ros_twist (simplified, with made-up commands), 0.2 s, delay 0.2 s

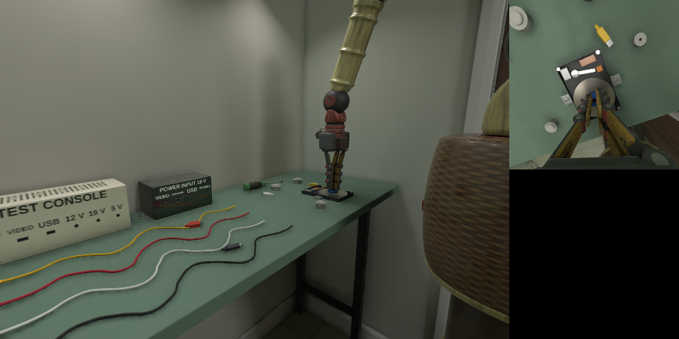R 477 8 862, 1 0 -100, -32 -95 0, 8. Camera 52 771 1083, 72 -67 -19, -69 -73 -2

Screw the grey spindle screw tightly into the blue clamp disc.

twist: {linear: {x: -0.008, y: -0.007, z: -0.005}, angular: {x: 0.04, y: -0.02, z: -1.66}}
gripper: {position: 0.008}
